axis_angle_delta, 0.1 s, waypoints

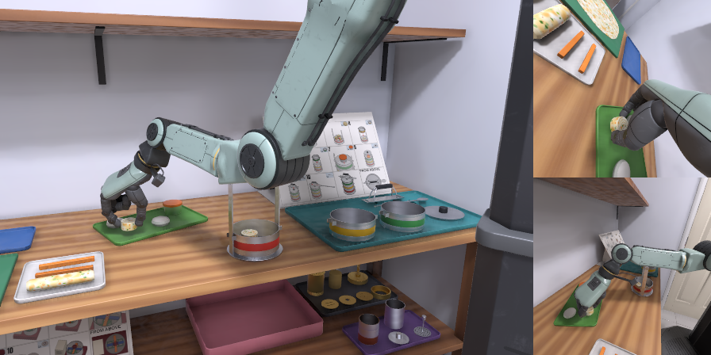R 746 -74 48, 19 -27 -94, 78 62 -3, 17, tips 19 31 149, 20 83 150, 9 53 81, -13 50 72. Base. Camera -114 542 433, 56 -79 -26, -82 -58 1

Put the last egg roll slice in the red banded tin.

position: -2.6 -5.1 7.9; rotation: -0.01 0.00 -1.00 17.9; gripper: 0.3; thumb: 0.0 0.5 -0.1; index: 0.1 -0.5 -0.1; middle: 0.0 -0.1 0.1; ring: 0.0 0.0 -0.1
